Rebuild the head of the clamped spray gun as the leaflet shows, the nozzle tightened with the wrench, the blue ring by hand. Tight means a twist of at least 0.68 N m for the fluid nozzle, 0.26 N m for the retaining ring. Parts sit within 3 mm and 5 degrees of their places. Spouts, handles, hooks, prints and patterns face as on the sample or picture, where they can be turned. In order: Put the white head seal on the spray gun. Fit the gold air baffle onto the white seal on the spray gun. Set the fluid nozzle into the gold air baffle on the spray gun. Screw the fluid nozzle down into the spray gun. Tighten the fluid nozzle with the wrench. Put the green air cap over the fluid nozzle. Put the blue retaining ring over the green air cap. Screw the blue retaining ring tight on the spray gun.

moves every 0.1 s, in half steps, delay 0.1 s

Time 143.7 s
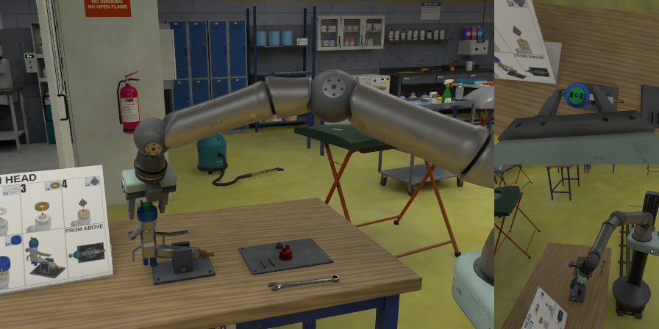C515 R438594490473586543584500554062e540524458

R497500495497416500500
R497500497499416501500
R499498499499418501500
R497500497497418500500
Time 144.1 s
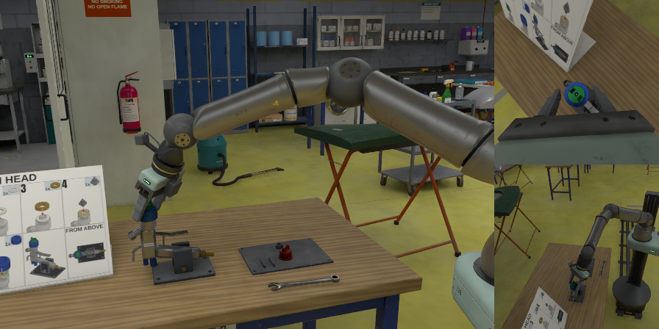C515 R438594489453587518535499594062e552519474

R497500497500418500500
R500500497500418500500
R501502496500416500500
R501502499500416500500
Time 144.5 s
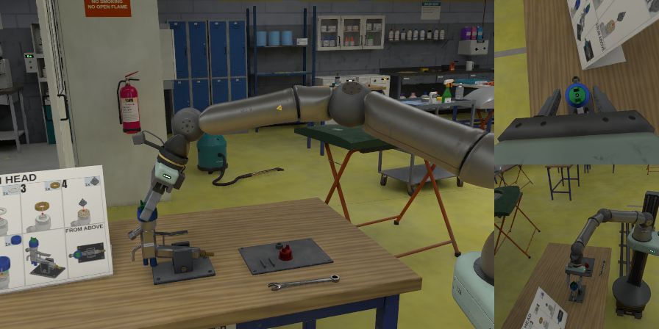C515 R437593487451587491481500598062e556532487

R501502499500428500500
R501502496500448500500
R501502499500470500460
R501500499500488500460
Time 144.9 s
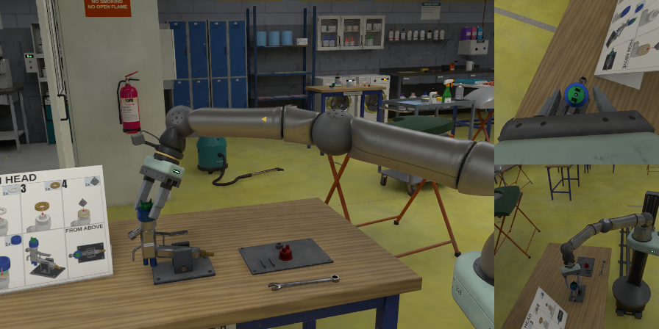C515 R438593487464587466432500573062e546546481

R500500500500498500460
R499500501500500500490
R499500501500510500490
R497500503500528500490
